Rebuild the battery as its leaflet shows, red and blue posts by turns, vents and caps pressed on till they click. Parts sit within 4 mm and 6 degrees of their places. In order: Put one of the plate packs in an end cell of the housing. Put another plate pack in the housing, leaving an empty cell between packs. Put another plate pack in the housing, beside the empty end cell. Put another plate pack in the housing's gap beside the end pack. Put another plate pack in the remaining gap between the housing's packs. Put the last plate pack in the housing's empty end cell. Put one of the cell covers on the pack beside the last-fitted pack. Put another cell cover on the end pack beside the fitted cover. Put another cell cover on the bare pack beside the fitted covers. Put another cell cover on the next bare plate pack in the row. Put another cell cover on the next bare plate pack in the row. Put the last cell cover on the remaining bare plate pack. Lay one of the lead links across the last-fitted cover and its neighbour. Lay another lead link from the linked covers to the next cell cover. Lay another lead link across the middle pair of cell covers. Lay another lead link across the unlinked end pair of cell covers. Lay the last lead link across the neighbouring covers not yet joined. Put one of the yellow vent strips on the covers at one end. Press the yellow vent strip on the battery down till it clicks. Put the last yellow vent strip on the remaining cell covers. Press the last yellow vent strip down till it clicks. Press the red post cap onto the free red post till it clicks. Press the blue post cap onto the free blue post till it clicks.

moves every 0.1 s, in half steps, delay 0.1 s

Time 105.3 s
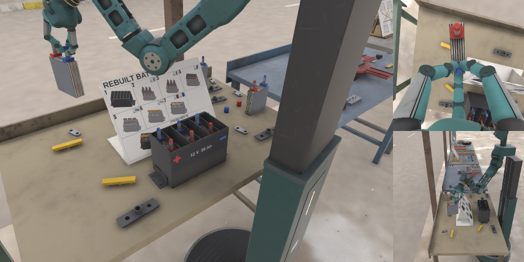C535 R398571459472593523590518539005t500491651i508505653m488507652e473569442

R506490497i458479455m541480464 B475498578
Ri458479455m541480463 B475498579
R506488498i458479454m541480463 B475498579
Ri458479454m541480463 B476498579
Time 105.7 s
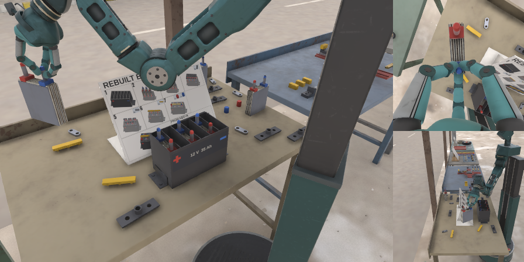C535 R400571416468593516579518559005t500491651i509505653m488507652e477569417

R507490503i458479455m541480464 B477498576
Rt500530477i457479454m541480463 B477498572
Ri457479454m541480463 B479498566
Ri457479454m541480464 B481499559
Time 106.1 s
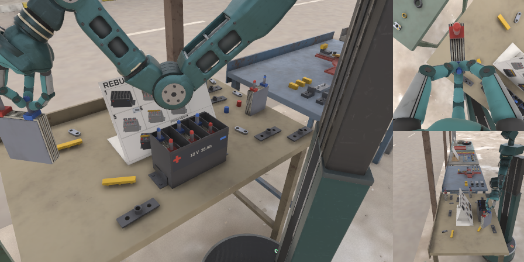C535 R412571376465593508563518576005t500491651i508505653m488507652e487569395

Ri457479454m541480464 B484499551
R502492506i457479454m541480464 B486499544
Ri457479453m541480463 B490499535
R502492506i457479453m541480463 B493499524
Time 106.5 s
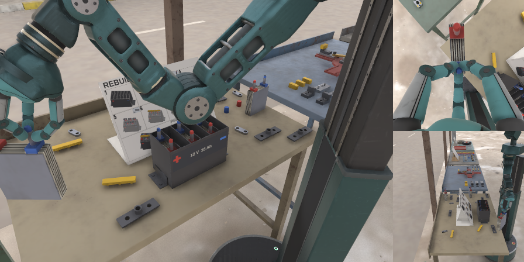C535 R427571350464593502550518585005t500491651i508505653m488507652e497569381

Ri457479453m541480463 B496499513
R499492506i457479453m541480463 B496499504
Ri457479453m541480463 B490499499
Ri457479453m541480463 B478500496
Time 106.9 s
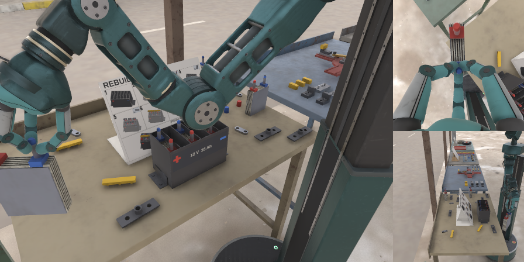C535 R431571344464593500546517587005t500491651i508505653m488507652e500569377

Ri457479453m541480462 B465500492
Ri457479453m541480462 B454500489
Rt500530478i457479453m541480463 B446500488
Ri457479453m541480463 B440501486
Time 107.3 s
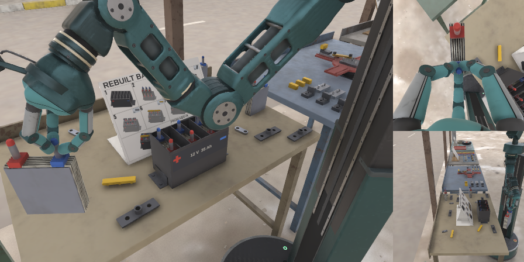C535 R443571345464593501547517586005t500491651i508505653m488507652e513569378

Ri457479453m541480464 B436501485
Ri457479453m541480464 B435501487
Ri457479453m541480464 B437501488
Ri457479453m541480464 B442501488
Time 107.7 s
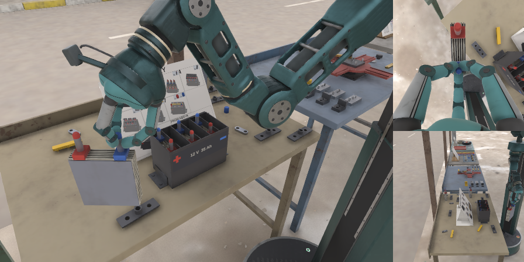C535 R469571348464593502550518585005t500491652i508505653m488507652e539569379

Ri457479453m541480464 B448501490
Ri457479452m541480464 B457501492
Ri457479452m541480464 B468501494
Ri457479452m541480464 B480501497
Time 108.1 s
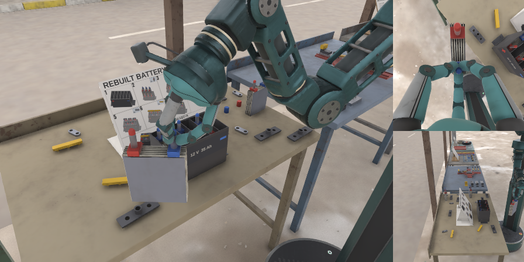C535 R491570350464593503553518583006t500491652i508505653m488507652e561569379

Ri457479452m541480464 B492501499
Ri457479452m541480464 B500501493
Rt500530478i457479452m541480464 B501501478
Rt500529478i457479452m541481464 B500501461
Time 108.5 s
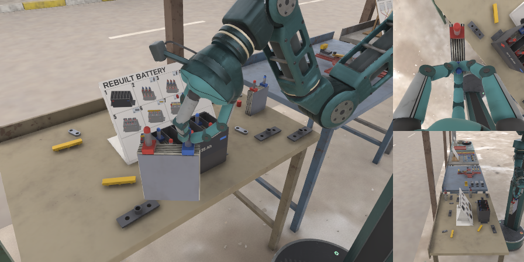C535 R495570352464593504554518582005t500491652i508505653m488507652e566569379

R506490506i456479452m541481464 B500501448
R510486509i457479452m541481464 B500501437
R508488508i456479451m541481464 B500501431
Ri456479451m541481464 B500501429
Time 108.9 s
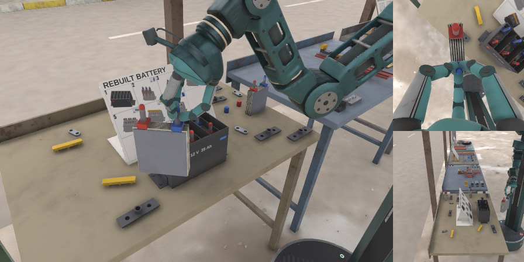C535 R489571375465593509565517574005t500491651i508505653m488507652e564569391

Ri456479451m541481464 B500501430
Ri457479451m541481464 B500501435
Ri456479451m541481464 B500501445
R508490497t500529479i456479452m541480464 B500501457
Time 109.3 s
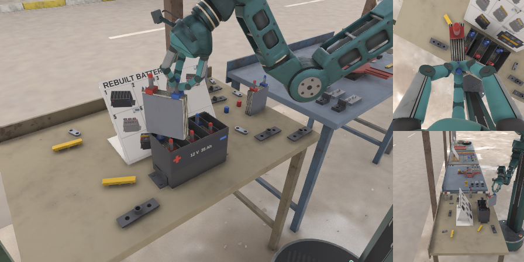C535 R488571408468593516579517558005t500491651i508505653m488507652e565569409

Ri456479452m541481464 B500501472
Ri456479451m541481464 B501501488
R502492493i456480451m541481464
R500492492i457480451m541481464
